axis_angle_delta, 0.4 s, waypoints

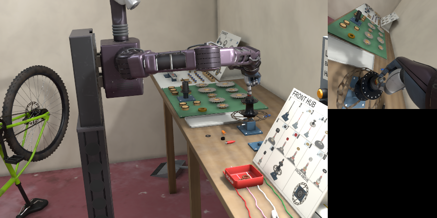R 564 -85 175, -1 0 -100, 42 91 0, 2, tips 8 29 104, 15 51 105, 5 36 56, -8 34 51, -18 33 45. Base. Camera -22 -1746 673, 12 94 -30, 99 -15 -6

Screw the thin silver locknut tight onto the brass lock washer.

position: 0.2 -0.2 0.2; rotation: 0.01 -0.03 -1.00 17.6; gripper: 0.0; thumb: 1.3 3.0 -1.5; index: 0.4 -2.9 -1.6; middle: 0.0 0.1 -0.3; ring: 0.0 0.1 -0.3; little: 0.0 0.1 -0.2
base: 0.0 0.0 0.0
